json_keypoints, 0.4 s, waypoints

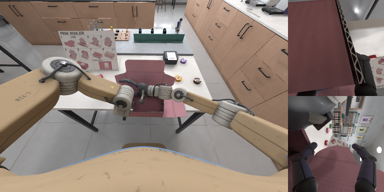R 444 115 154, 25 95 -16, 5 15 99, 95, tips 0 -59 144, 0 53 147. L 422 110 25, 60 7 -80, 1 100 9, 16, tips 0 21 145, 0 -12 144. Base. Head 0 56. Camera 92 1 594, 56 0 -83, 0 -100 0
{"right": {"points": [413.2, 0.4, 172.6, 440.8, 106.3, 96.8, 446.7, 123.5, 210.7], "thumb": [0.0, -59.4, 144.5], "index": [0.0, 52.5, 146.7]}, "left": {"points": [349.9, 102.1, 120.6, 422.2, 128.2, 26.8, 422.0, 92.2, 23.5], "thumb": [0.0, 21.1, 145.0], "index": [0.0, -11.7, 144.3]}, "base": [0.0, 0.0, 0.000], "head": [0.002, 0.977]}

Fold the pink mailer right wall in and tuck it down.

{"right": {"points": [393.4, -92.0, 180.3, 420.8, 11.9, 110.6, 425.4, 30.8, 197.7], "thumb": [0.0, -46.5, 145.7], "index": [0.0, 40.3, 146.6]}, "left": {"points": [346.8, 105.9, 179.6, 407.9, 152.9, 78.5, 407.2, 69.2, 74.0], "thumb": [0.0, 40.6, 145.8], "index": [0.0, -41.0, 146.0]}, "base": [0.0, 0.1, 0.000], "head": [0.002, 0.975]}
